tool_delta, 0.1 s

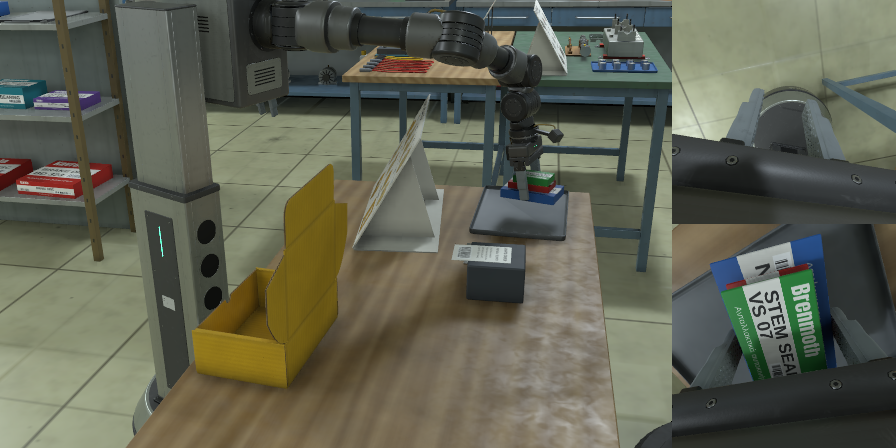R 449 648 1791, 15 98 -9, -51 0 -86, 85. L -226 575 2357, 13 98 17, 78 0 -62, 40. Base. Camera 726, -1 37 93, 100 3 0

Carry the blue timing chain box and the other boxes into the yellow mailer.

R503493451501500496494 L500499500500500500500 B500500500
